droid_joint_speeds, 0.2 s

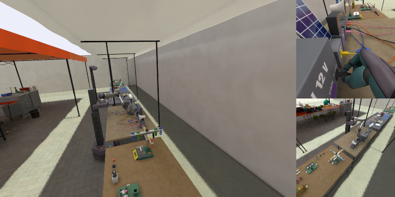R joints -30 97 -66 106 147 22 5, 535 -294 56, 65 -16 -74, -24 -97 0, 0, tips 8 37 124, 18 56 127, 7 45 63, -10 43 56, -22 42 50. Torso joints 752. Base. Camera 227 -2295 882, 28 92 -27, 95 -30 -5

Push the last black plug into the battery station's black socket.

[0.00, 0.00, 0.00, 0.00, 0.00, 0.00, 0.00, 1.00, 0.005, 0.028, -0.017, 0.009, -0.027, -0.021, 0.000, 0.000, 0.000, 0.000, 0.000, 0.000, 0.000, 0.000, 0.000, 0.000, 0.000, 0.000, 0.00]
